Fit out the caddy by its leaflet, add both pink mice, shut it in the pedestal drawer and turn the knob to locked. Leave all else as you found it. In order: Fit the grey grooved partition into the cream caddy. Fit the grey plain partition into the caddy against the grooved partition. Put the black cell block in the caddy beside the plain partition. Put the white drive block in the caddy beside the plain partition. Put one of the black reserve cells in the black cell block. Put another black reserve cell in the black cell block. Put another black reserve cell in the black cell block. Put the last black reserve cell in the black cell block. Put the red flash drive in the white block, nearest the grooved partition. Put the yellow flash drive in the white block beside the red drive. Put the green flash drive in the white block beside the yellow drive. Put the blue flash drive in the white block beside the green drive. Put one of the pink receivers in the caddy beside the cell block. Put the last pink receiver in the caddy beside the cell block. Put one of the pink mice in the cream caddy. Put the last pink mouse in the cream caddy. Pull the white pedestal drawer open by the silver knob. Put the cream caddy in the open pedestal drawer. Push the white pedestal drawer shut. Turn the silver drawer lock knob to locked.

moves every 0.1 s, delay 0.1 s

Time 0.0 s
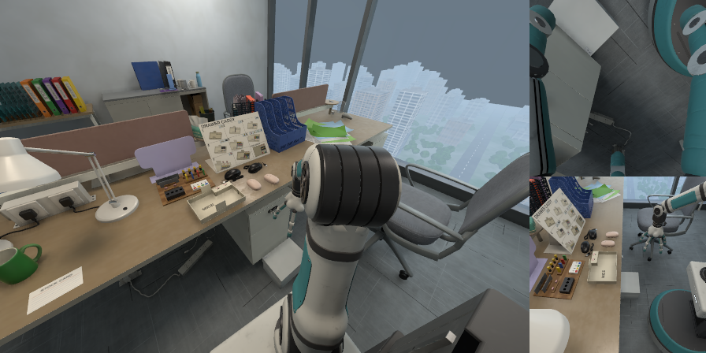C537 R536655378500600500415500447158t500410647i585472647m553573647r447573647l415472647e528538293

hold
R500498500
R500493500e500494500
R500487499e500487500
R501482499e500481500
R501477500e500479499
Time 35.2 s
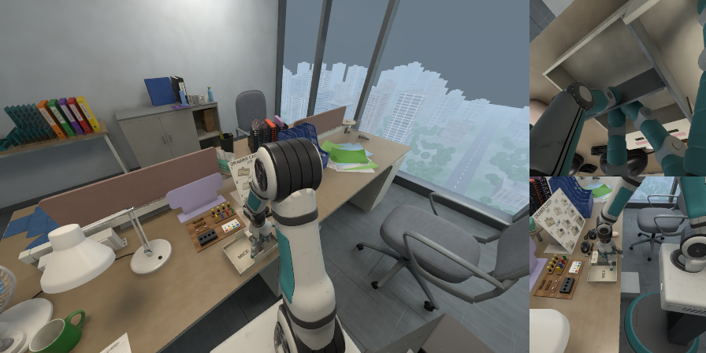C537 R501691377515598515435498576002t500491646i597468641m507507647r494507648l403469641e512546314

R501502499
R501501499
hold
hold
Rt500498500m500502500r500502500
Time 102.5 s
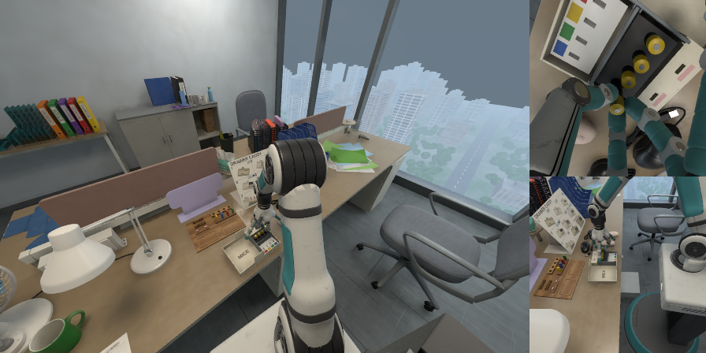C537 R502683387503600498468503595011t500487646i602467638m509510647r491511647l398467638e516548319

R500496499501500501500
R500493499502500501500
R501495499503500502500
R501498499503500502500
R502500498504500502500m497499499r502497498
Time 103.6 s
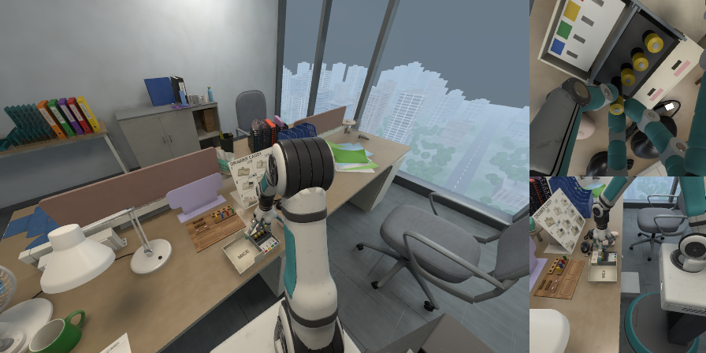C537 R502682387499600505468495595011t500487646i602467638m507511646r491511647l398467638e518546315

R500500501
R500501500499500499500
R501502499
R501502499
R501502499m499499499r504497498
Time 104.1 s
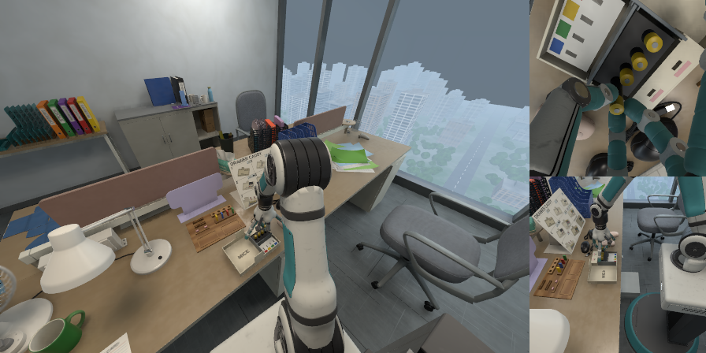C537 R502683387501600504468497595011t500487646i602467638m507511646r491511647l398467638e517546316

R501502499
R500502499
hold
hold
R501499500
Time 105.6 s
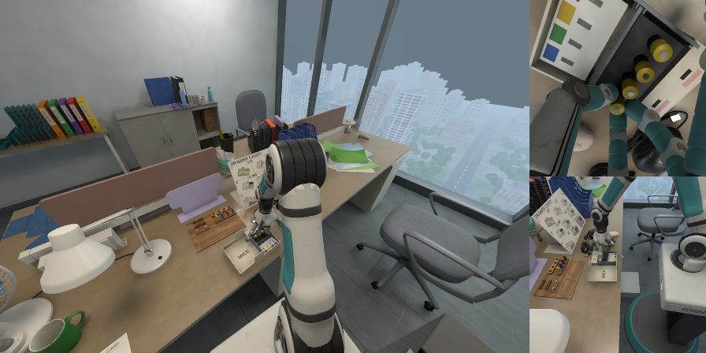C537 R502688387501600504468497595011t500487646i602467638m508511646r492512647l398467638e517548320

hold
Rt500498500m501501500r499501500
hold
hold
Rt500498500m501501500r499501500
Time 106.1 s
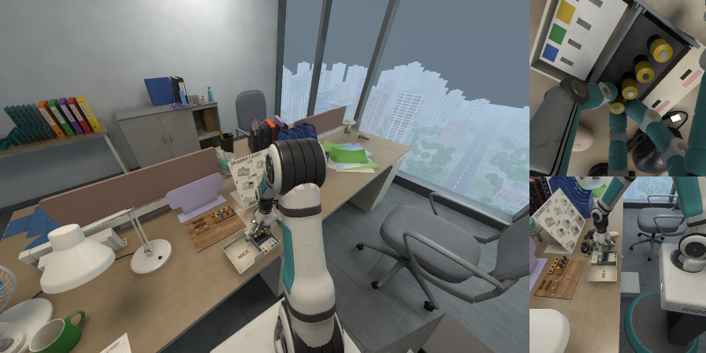C537 R502688387501600504468497595014t500485646i602467638m508512646r491513647l398467638e517548320

hold
Rt500498500
Rt500498500m501501500r499501500
hold
Rt500498500
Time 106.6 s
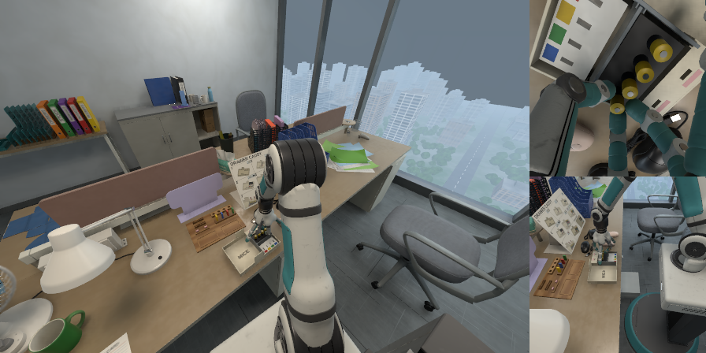C537 R502688387501600504468497595018t500482646i602467638m510513646r490514647l398467638e517548320

Rm501501500r499501500
Rt500498500
hold
R500498499i511497492m502503500r499502500l489497491
R500488499t500497500m503505500r497504500
R498476501i509497493l491497492
R485472509498498501500
R470476518497495501500
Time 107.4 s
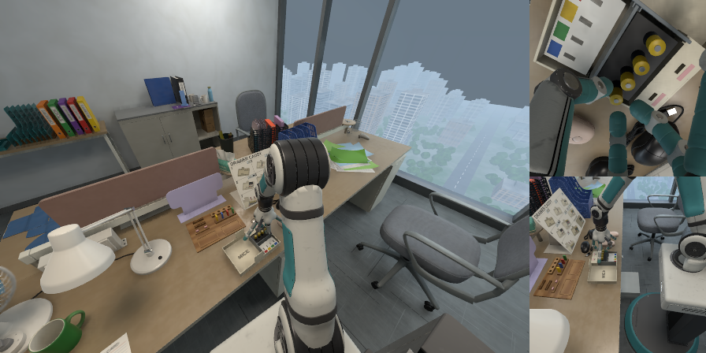C537 R502683387500600504468496595027t500478646i611464631m512517646r488517647l389464631e517546316

R459487524496492501500
R455495526495492501500
R454499527495492501500
R454500527496491502500
R453500526496491502500
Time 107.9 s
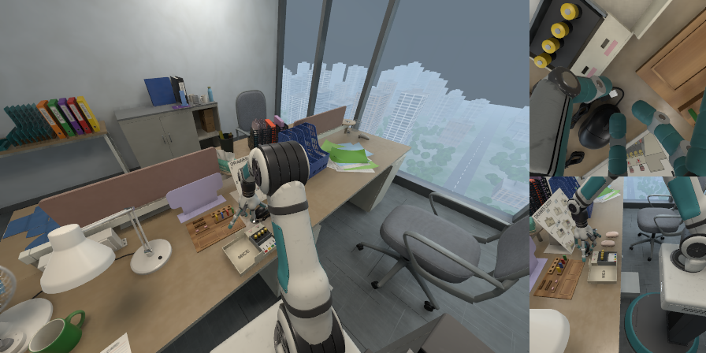C537 R480676400499600496456504590030t500477646i613463629m513519646r487519647l388463629e509553325

R453499526496492502500
R454499527496492502500
R457501526496492502500
R468508518497494501500
R482513510499497501500
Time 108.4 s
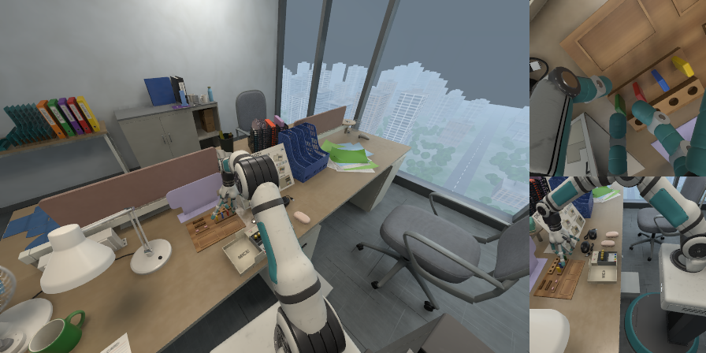C537 R454677414498599487442510581030t500477646i613463629m513519646r487519647l388463629e496571339

R493509504500499501500
hold
R501499500
hold
R501500500
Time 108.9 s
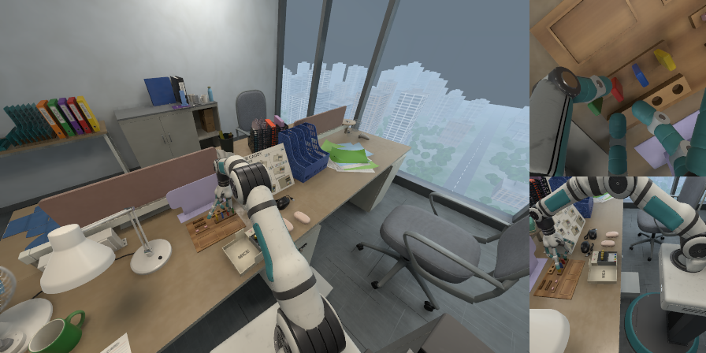C537 R449680417498599485439511579030t500477646i613463629m513519646r487519647l388463629e493578343

R501505500
R501509500
R501511500
R501511500500501500500
R501507499
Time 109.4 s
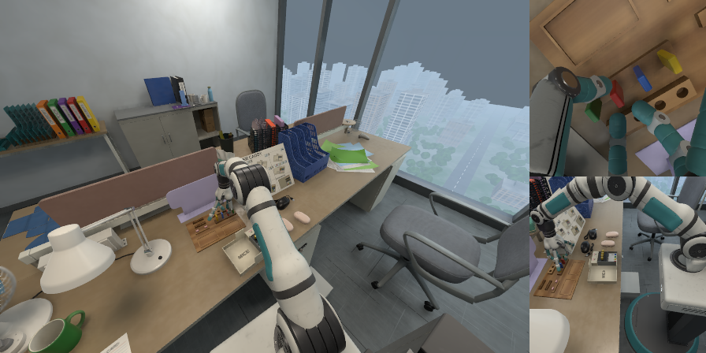C537 R449686417498599485440511579030t500477646i613463629m513519646r487519647l388463629e492580344

hold
hold
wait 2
Rt500508500m497495500r503495500
hold
Rt500507500m497495500r503495500
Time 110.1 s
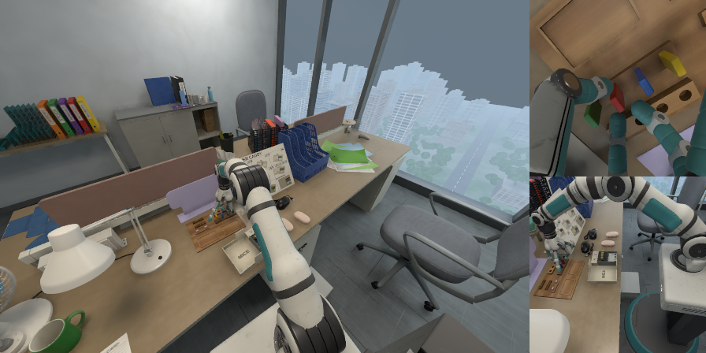C537 R449686417498599485440511579025t500481647i613463629m512517647r488517647l388463629e492580344

Rm497495500r503496500
hold
Rt500501500m497496500r503496499
Rt500503500m496495499r505495498
Rt500504499m494495498r506494497
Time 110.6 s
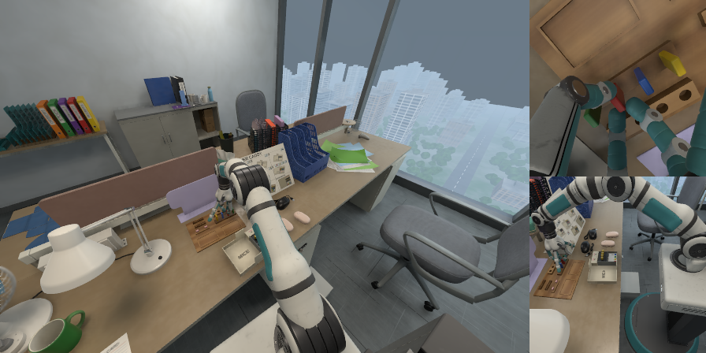C537 R449686417498599485440511579016t500484647i613463629m510512648r490512647l388463629e492580344

Rt500506497m493495496r507494496
Rt500507496r507495495
Rt500508495m493498497
hold
R501497500
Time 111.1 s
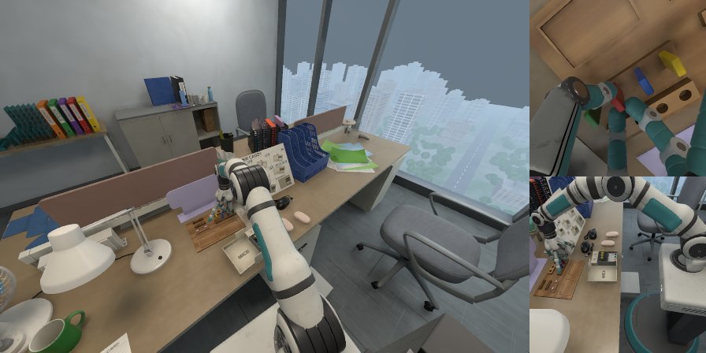C537 R449686417498599485440511579014t500485647i613463629m509512648r491512647l388463629e492580344

R501488500
R502476499
R504465497
R507460493
R518469482500499500500
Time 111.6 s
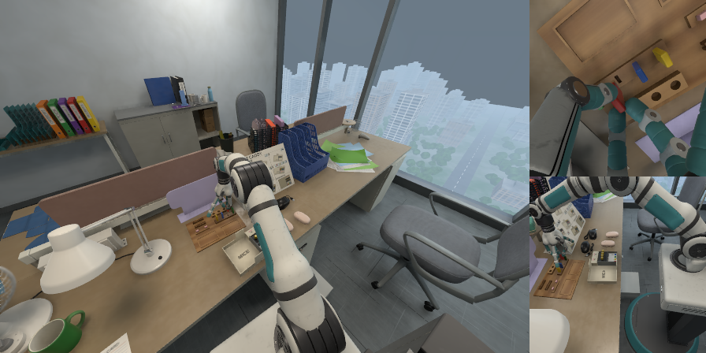C537 R450675416498599485440510579014t500486646i613463629m509513648r490512647l388463629e493576342

R530482470500498500500
R535491465500498500500
R536496464499498500500
R537499464499498500500
R537500463500498500500
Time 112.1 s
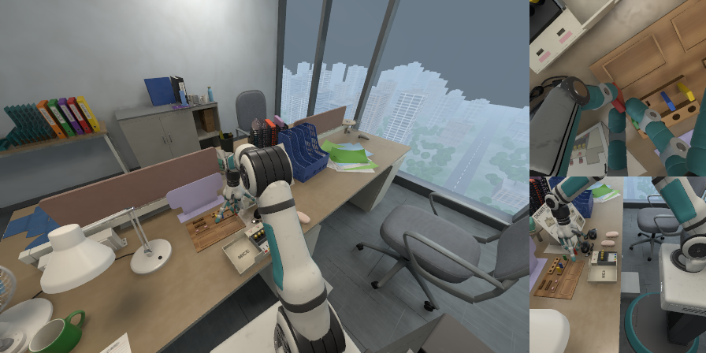C537 R468668398498599485437510577014t500486646i613463629m509513648r490512647l388463629e505555326

R537499463500498499500
R537499463499497499500
R537499464
R536499464499498500500
R536501464500498500500
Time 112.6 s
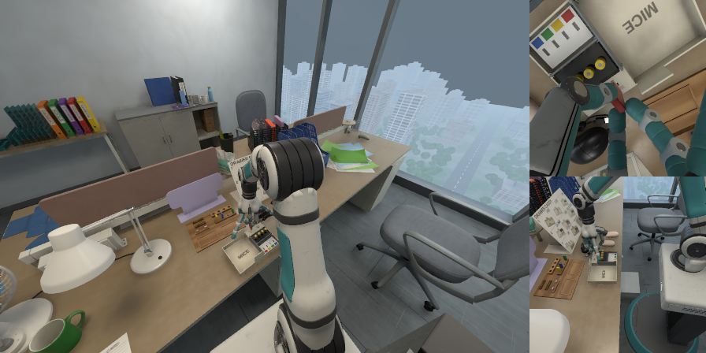C537 R487668380499599485434510575014t500486646i613463629m509513648r490512647l388463629e513546314

R535505465500498499500
R527517473
R516528484499499500500
R507529493
R503522498
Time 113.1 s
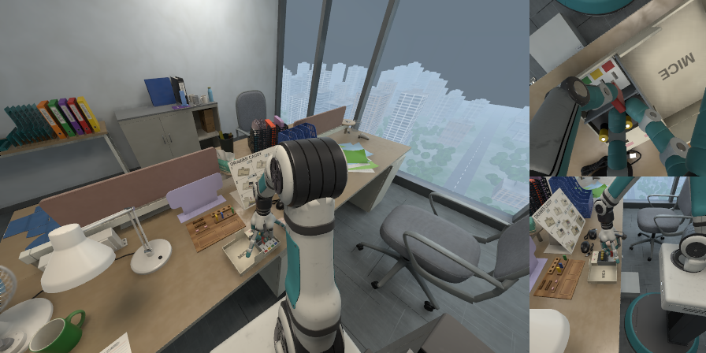C537 R500677366499599485432510573014t500486646i613463629m509513648r490512647l388463629e519542306

R501511499
R501503499
hold
hold
R500499500501500500500
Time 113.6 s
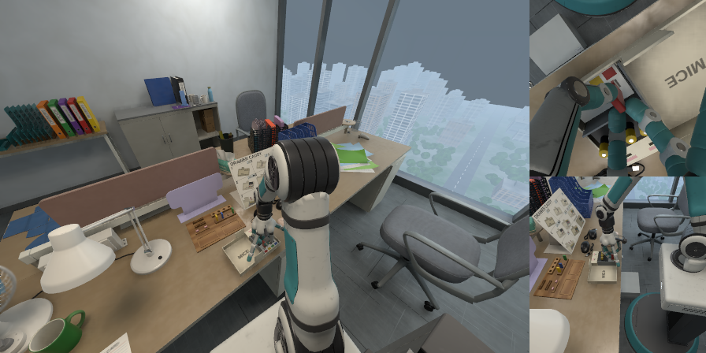C537 R501682366499599485432511573014t500486646i613463629m509513648r490512647l388463629e518543310

R501501499503501503500
R503503498504502507500
R503503498503501506500
R501503499
R500503500
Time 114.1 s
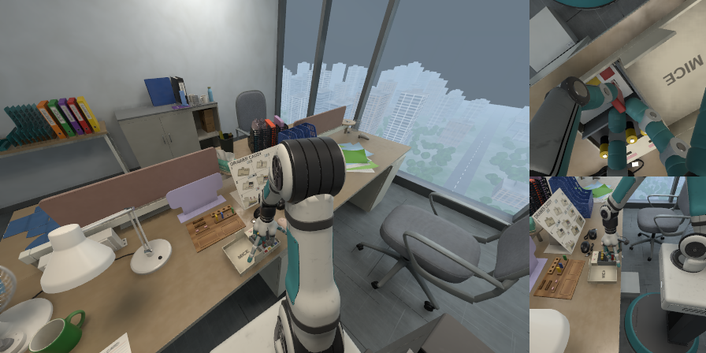C537 R501683366492599489433503574014t500486646i613463629m509513648r490512647l388463629e519543309

R500503500
R501503499
R501504499
R501505499
R501505500
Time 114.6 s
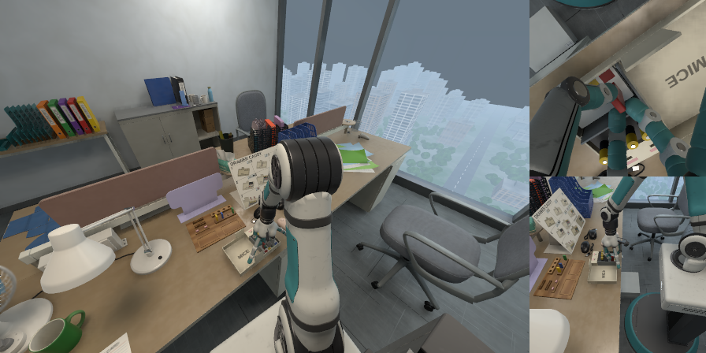C537 R501686366492599489433503574014t500486646i613463629m509513648r490512647l388463629e519544311

R501503499
hold
hold
Rt500494500m503504500r497505500
Rt500492499
Rt500492499m503505500r497505500
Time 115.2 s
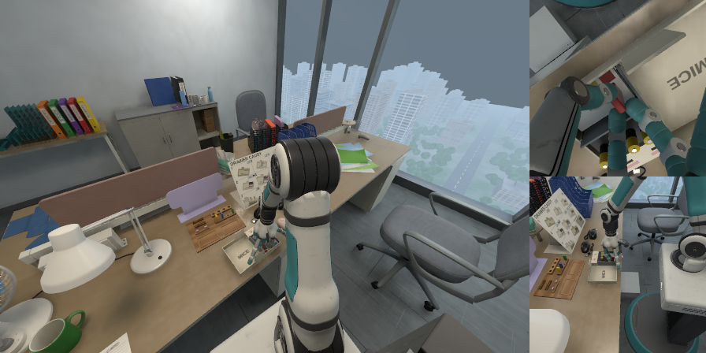C537 R501687366492599489433503574018t500484646i613463629m510514648r489514647l388463629e519544312

Rt500492500m503504500r496505500
Rt500497501m502502500r498502500
Rt500500501m501501499r500501500
hold
hold
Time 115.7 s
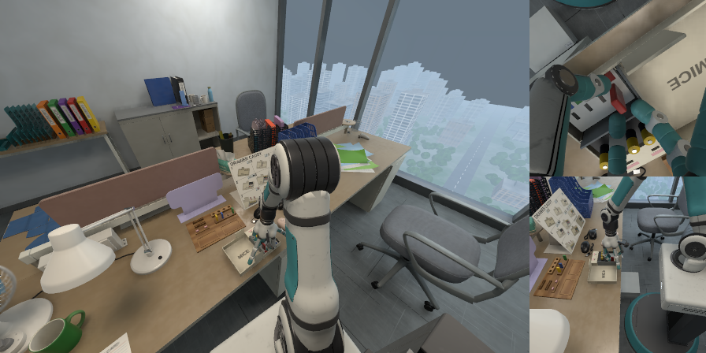C537 R501687366492599489433503574030t500476646i613463629m513518648r486518647l388463629e519544312

hold
R500489500m501501500
R497478502
R486475509500501500500
R474478517
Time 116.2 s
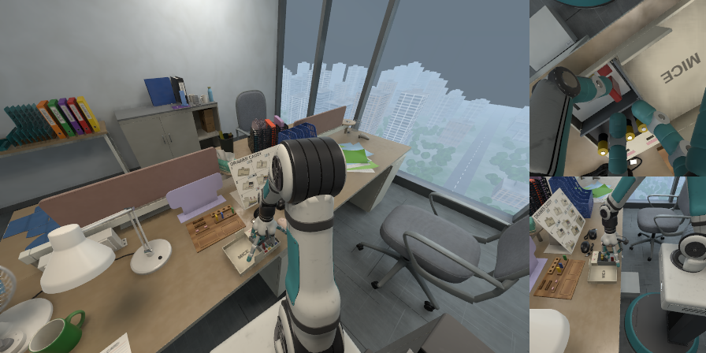C537 R498679368492599489434503575030t500477646i613463629m513519647r487518647l388463629e519542308

R465487524499501499500
R460496527499501499500
R459500528499501499500
R459500527500502499500
R459499526500502499500
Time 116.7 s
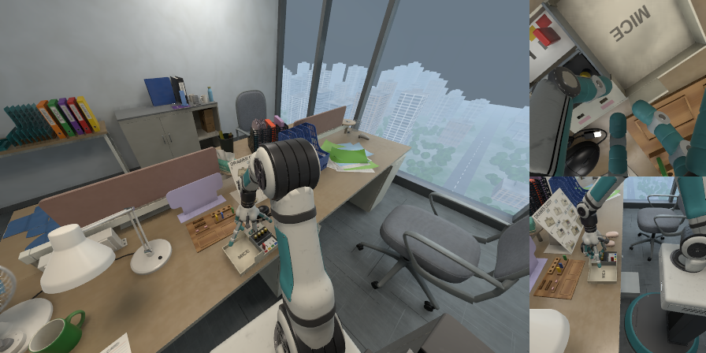C537 R479676380495599488435506576030t500477646i613463629m514519647r487518647l388463629e512547315

R459499526
R459499527499501500500
R459499527499502499500
R459499527
R460500527500501500500
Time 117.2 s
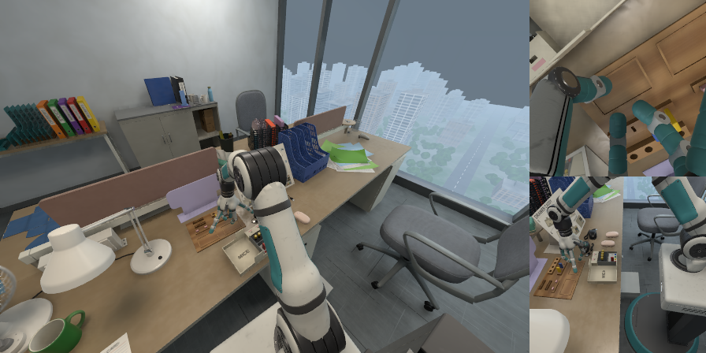C537 R456676395497599486438509578030t500477646i613463629m514519647r487518647l388463629e500558327

R460500527500502499500
R462501525
R474507518500501500500
R486513509
R495510503
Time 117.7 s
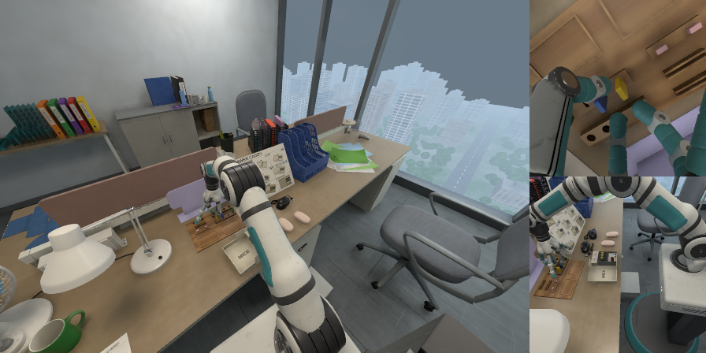C537 R437679407499599485439511579030t500477646i613463629m514519647r487518647l388463629e488574337

hold
hold
R502498500
hold
hold
hold
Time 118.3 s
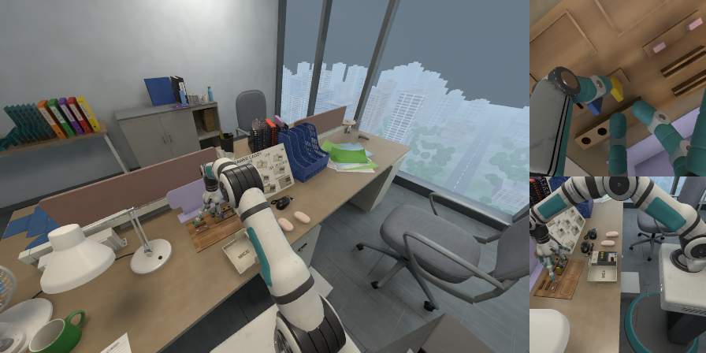C537 R436680408498599486439510579030t500477646i613463629m514519647r487518647l388463629e487576338

R502499500
hold
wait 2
R501504500499500500500
R501509500
R501512500
